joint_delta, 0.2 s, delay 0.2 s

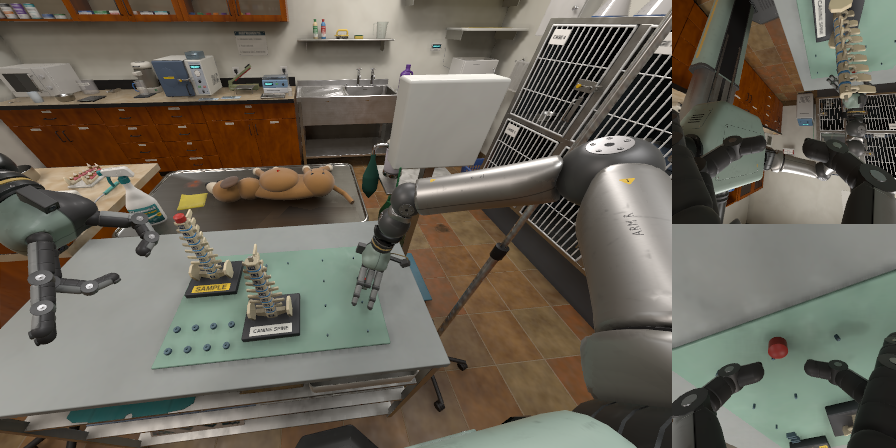R joints 106 40 -126 105 -49 9 -6, 525 -174 44, 4 24 -97, -94 33 4, 38, tips 0 -29 129, 23 101 130, 0 27 130, -23 103 129. L joints 147 65 -131 109 -72 73 -61, 388 240 369, -34 -69 -64, 90 -44 0, 34, tips 0 27 129, 23 -103 129, 0 -25 131, -23 -100 131. Torso joints 782. Base. Camera 137 -14 635, 73 -13 -67, -18 -98 0

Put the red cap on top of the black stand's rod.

R499497501497500501501499t500500499i500502499m500500500r500499500 L500500500500500500500501t500500500i500500500m500500500r500497497 B500500500
